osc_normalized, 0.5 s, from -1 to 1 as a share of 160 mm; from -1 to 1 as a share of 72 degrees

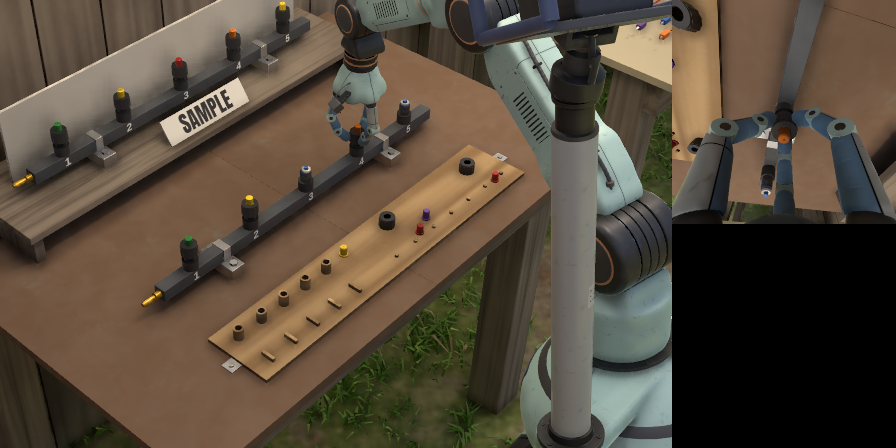R 566 -140 892, 0 0 -100, 96 -29 0, 23, tips 0 -19 146, 17 9 146, -16 11 147. Base. Camera -495 1148 2109, 49 -57 -65, -75 -66 2

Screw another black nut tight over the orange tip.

[-0.001, 0.002, -0.003, 0.000, 0.008, -0.764, 0.89, 0.000, -0.037, 0.025, 0.033, 0.027, 0.037, -0.039, 0.021, 0.041, 0.000, 0.000, 0.000]
